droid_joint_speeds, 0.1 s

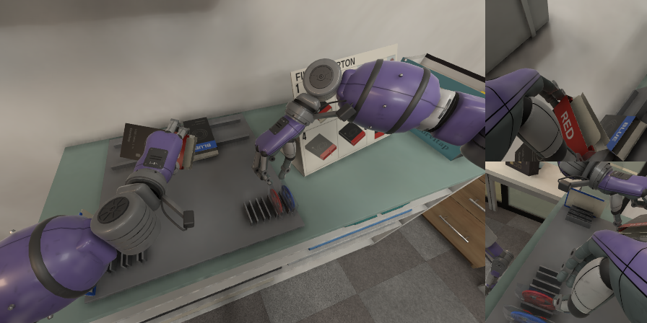R joints 90 62 -68 104 115 -77 -47, 400 -186 116, -28 1 -96, 4 100 0, 18, tips 15 30 124, 23 63 125, 7 63 125, -10 40 66. L joints 72 40 -74 127 -23 -63 63, 527 19 149, 72 -9 -69, -60 41 -68, 84, tips 15 3 125, 24 -96 126, 6 -96 125, -10 -43 56. Torso joints 411. Base. Head -19 49. Camera 167 -25 487, 62 -21 -76, -32 -95 0

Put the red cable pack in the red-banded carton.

[-0.10, -0.02, -0.02, -0.03, -0.06, 0.07, -0.07, 0.82, 0.000, 0.000, 0.000, 0.000, 0.000, 0.000, 0.000, 0.000, 0.000, 0.000, 0.000, 0.000, 0.00, 0.00, 0.00, 0.00, 0.00, 0.00, 0.00, 0.28, 0.000, 0.000, 0.000, 0.000, 0.000, 0.000, 0.000, 0.000, 0.000, 0.000, 0.000, 0.000, 0.000, 0.000, 0.000, 0.00, 0.00, 0.00]
